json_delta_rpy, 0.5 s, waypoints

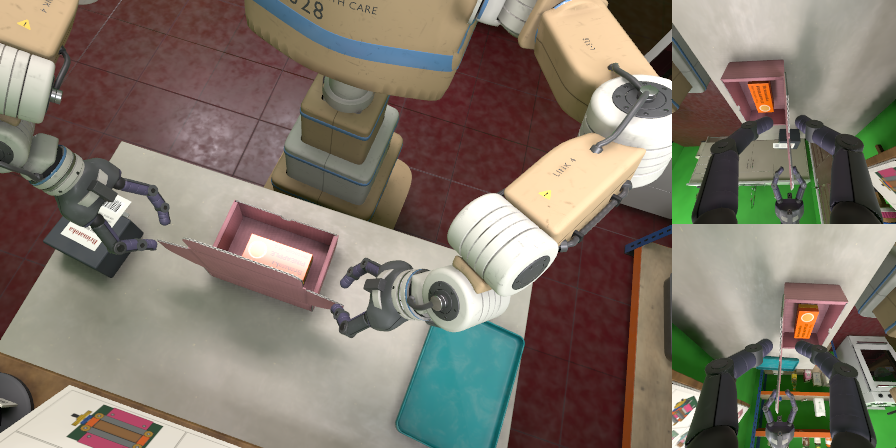R 538 -120 227, -4 50 -87, -100 -8 0, 26, tips 0 -21 146, 0 21 147. L 513 185 225, 4 -50 -87, 100 8 0, 25, tips 0 21 146, 0 -20 147. Base. Camera 650 189 854, -35 -9 -93, -39 92 6

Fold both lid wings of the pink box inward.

{"right": {"position": {"x": 1.9, "y": 10.7, "z": -23.8}, "rotation": {"roll": -0.1, "pitch": 0.2, "yaw": 0.2}, "grip": 0.11, "thumb": {"thumb_x": 0.0, "thumb_y": 6.0, "thumb_z": 0.0}, "index": {"index_x": 0.0, "index_y": -5.0, "index_z": 0.0}}, "left": {"position": {"x": 4.3, "y": -12.3, "z": -21.5}, "rotation": {"roll": 0.0, "pitch": 0.1, "yaw": 0.3}, "grip": 0.12, "thumb": {"thumb_x": 0.0, "thumb_y": -4.0, "thumb_z": 0.0}, "index": {"index_x": 0.0, "index_y": 5.0, "index_z": 0.0}}, "base": {"forward": 0.0, "left": -0.1, "turn_left": 0.0}}
